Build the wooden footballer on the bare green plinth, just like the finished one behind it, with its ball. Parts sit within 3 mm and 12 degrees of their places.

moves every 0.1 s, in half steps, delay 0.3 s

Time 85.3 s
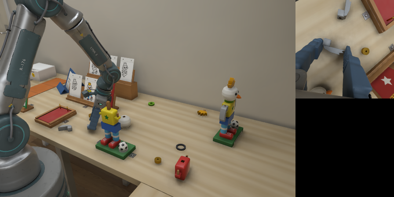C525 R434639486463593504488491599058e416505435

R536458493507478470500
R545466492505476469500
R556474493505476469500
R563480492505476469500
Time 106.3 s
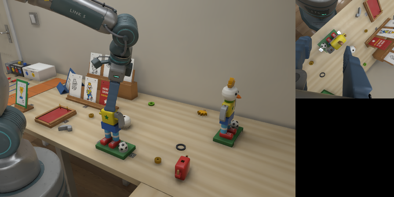C525 R464591446476593527497472596082e395495404

R443498528495470478500
R440502529494468480500
R440506529491468481500
R437510530491468482500
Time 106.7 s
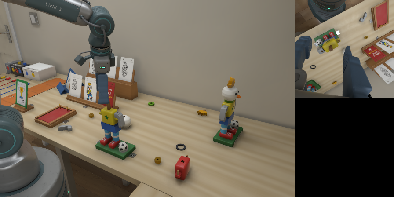C525 R453589453489597519471478593082e381495398

R437514530490466484500
R436520530488464488500
R436524530487464490500
R436528530486466491500
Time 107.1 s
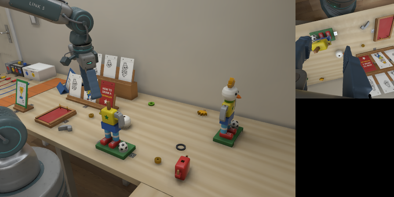C525 R440592459499599510447491584082e377496391

R438530529485466493500
R439536527484464497500
R439538527482464500500
R441540528483466503500
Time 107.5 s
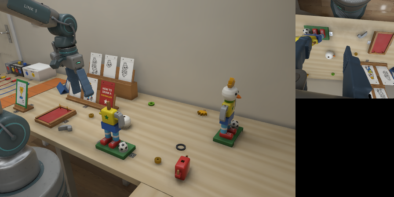C525 R427598466506600500426504568082e382496390

R443542527482466505500
R447544524481466507500
R448544522483466508500
R450546521482466509500
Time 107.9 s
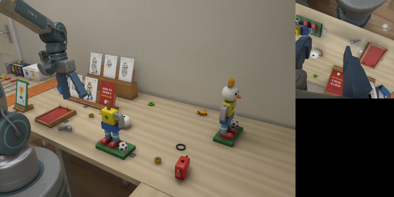C525 R415607472507599488411512545082e388495401

R454546518482468511500
R457548515482468514500
R461546513483468517500
R467546509483470517500
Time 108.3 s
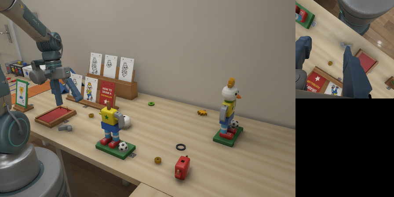C525 R404617477506597475403511520082e390496419

R473544505483472517500
R480538500484474515500
R485530493487478514500
R493528488493486510500
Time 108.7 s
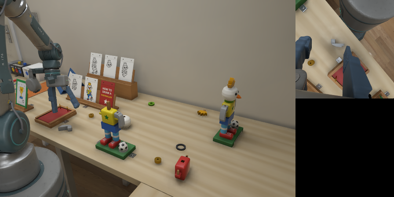C525 R397627480502593464400501496082e390501435

R498526486497492505500
R498514490499496502500
hold
R499498497
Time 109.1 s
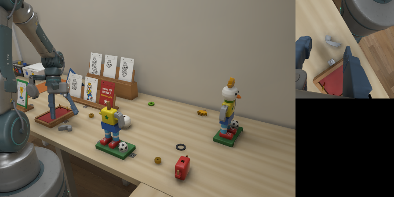C525 R396634478500590457402492484082e391504443

hold
hold
hold
hold
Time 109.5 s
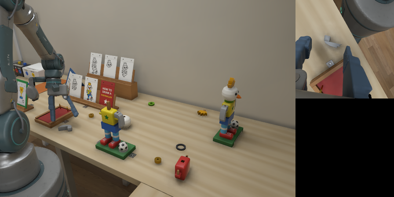C525 R396634478500590457402492484082e391504444

R499498497
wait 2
R507512490500498500497
R514528484500496500493
R510532483
R505528485500498500492
R502524486
R502518490500500500493
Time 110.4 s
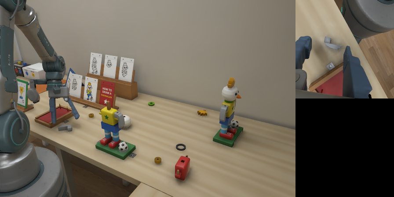C525 R397639476500590457402492482075e392505446

R503508495
hold
R501498498
R501498498500500500485
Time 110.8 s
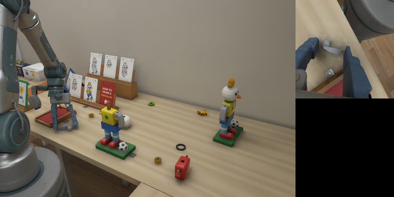C525 R398643474500590457402492482065e392507449

hold
hold
hold
hold
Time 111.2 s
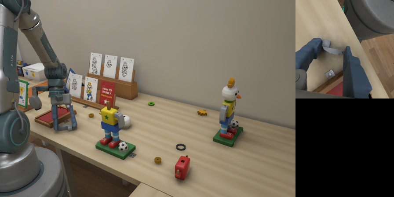C525 R399644473500590457402492482059e392507449

hold
R504474500
R516452503503500499500
R539446511514500498500
R562454518523500498500
R583460521530500496500
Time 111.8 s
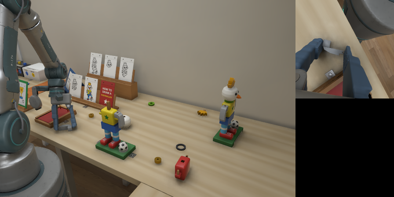C525 R399640474500590457402492482059e393505445

R595466522535502496500
R601470520536502495500
R603474519536502495500
R604478518533502496500
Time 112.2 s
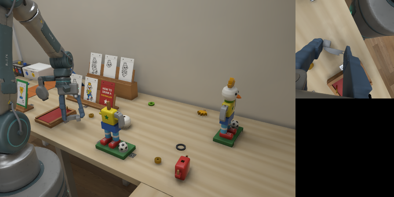C525 R414631478501596474402496481059e396500430

R608480515532502497500
R609482513534502498500
R608484510534502498500
R609486509531502499500
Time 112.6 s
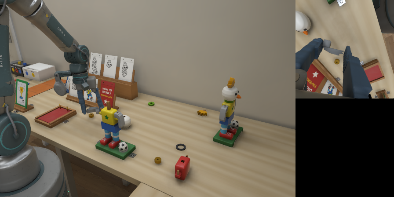C525 R436627482502600498401502483059e400498422

R609490507530500501500
R608492504531500504500
R607494501533502504500
R607496497533502504500
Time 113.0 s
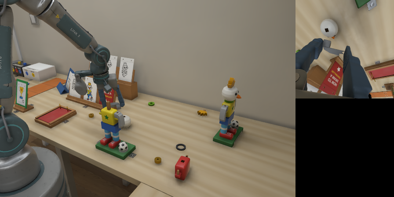C525 R459624484501598521401504485059e408499420

R605502492534502507500
R602508484533502509500
R596516474535500510500
R583528464535500510500
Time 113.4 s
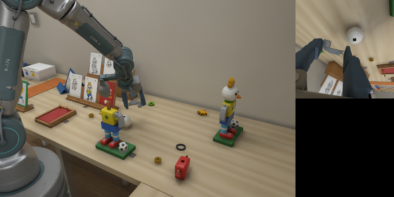C525 R482623484497590544401503486059e424504421

R569538455534500512509
R549544452530500512500
R532548451526500510500
R516544457521500507500
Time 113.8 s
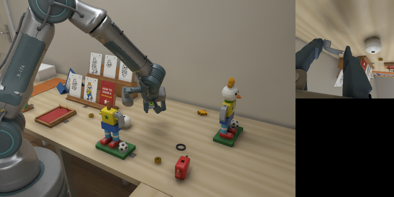C525 R501628478490575565401498486059e446514417

R508536464515500505508
R504528473
R501520483
R500510491
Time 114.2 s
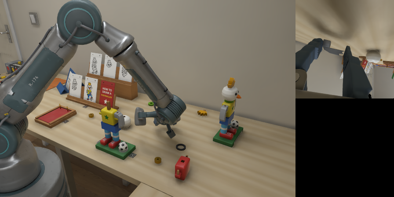C525 R508638468484561577401494485059e460525410

hold
hold
R497498501
hold
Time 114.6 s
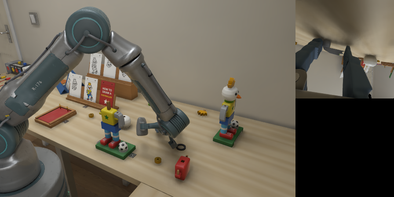C525 R508642465484560579401494485059e462527409

hold
hold
hold
R496498503
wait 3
